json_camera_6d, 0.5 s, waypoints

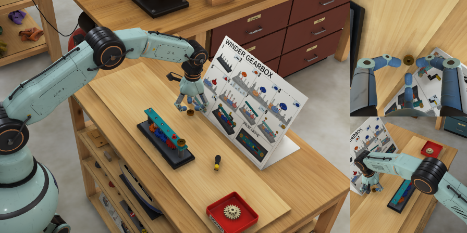R 58 -34 1740, -3 73 69, 83 -37 43, 35, tips 0 -25 132, 22 12 132, -22 13 133. Base. Camera 1222, 2 -72 -69
{"arm": {"position": [0.058, -0.034, 1.740], "rotation": [-0.560, -0.581, 0.590, 0.828, -0.366, 0.426], "gripper": 0.035, "thumb": [0.000, -0.025, 0.132], "index": [0.022, 0.012, 0.132], "middle": [-0.022, 0.013, 0.133]}, "base": [0.000, 0.000, 0.000]}

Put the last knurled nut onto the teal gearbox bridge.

{"arm": {"position": [0.057, -0.017, 1.757], "rotation": [-0.560, -0.583, 0.588, 0.828, -0.371, 0.421], "gripper": 0.034, "thumb": [0.000, -0.025, 0.132], "index": [0.022, 0.013, 0.132], "middle": [-0.022, 0.013, 0.133]}, "base": [0.000, 0.000, 0.000]}
